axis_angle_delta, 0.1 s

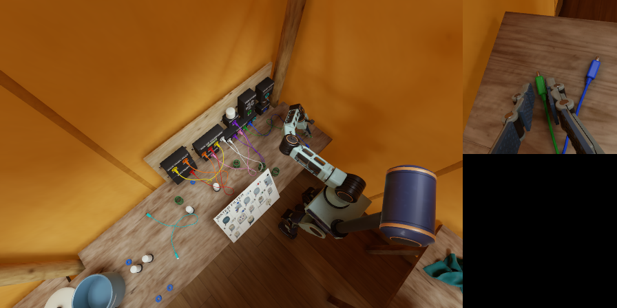R 415 -338 34, -49 -24 -84, -45 89 0, 21. Base. Camera 200 582 1453, 32 -25 -91, -68 -73 -3

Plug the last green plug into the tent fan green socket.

position: 0.0 0.0 -0.6; rotation: 0.02 0.64 0.77 0.1
base: 0.0 0.0 0.0
